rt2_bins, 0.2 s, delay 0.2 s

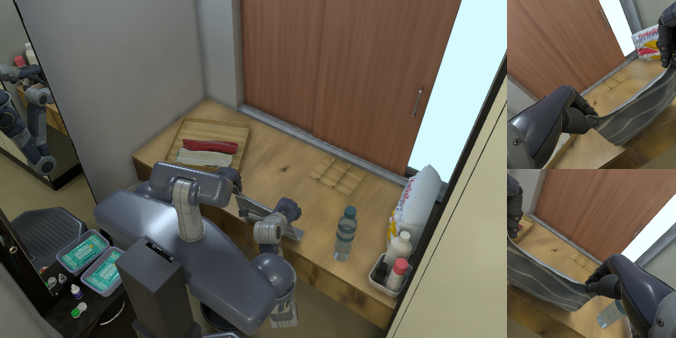R 411 -35 1019, 38 15 -91, 91 10 39, 0, tips 13 44 125, 19 53 126, 4 53 126, -12 47 122, -28 49 109. L 409 163 1019, 37 -15 -92, -91 11 -39, 0, tips 14 -38 125, 19 -50 125, 3 -49 126, -13 -47 121, -27 -49 109. Base. Camera -413 -544 2235, 55 43 -72, 60 -80 -1

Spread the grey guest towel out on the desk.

0 133 128 119 128 131 128 255 128 128 128 128 128 128 128 128 128 128 128 128 128 128 128 132 128 117 129 131 128 254 128 128 128 128 128 128 128 128 128 128 128 128 128 128 128 128 128 128
